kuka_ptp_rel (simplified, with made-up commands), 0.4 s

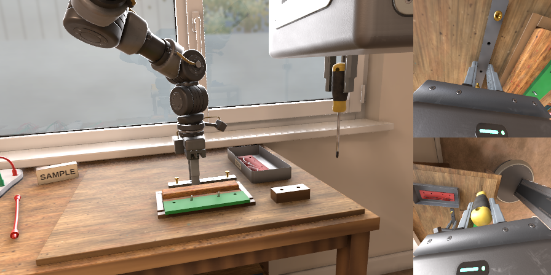R joints 114 6 -112 118 -62 13 -97, 416 -51 997, 0 0 -100, -89 -46 0, 33. L joints 78 29 -109 81 -64 -7 60, 543 261 765, 0 -1 -100, -99 -15 0, 22. Torso joints 751. Camera -193 266 1048, 97 -6 -23, -7 -100 -5

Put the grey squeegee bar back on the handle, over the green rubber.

R: PTP_REL {A1 0.01, A2 0.01, A3 0.01, A4 0.06, A5 0.00, A6 -0.03, A7 0.04}
R: GRIP(1.1)
L: PTP_REL {A1 1.53, A2 0.65, A3 0.80, A4 2.11, A5 -1.83, A6 0.28, A7 1.33}
L: GRIP(0.2)
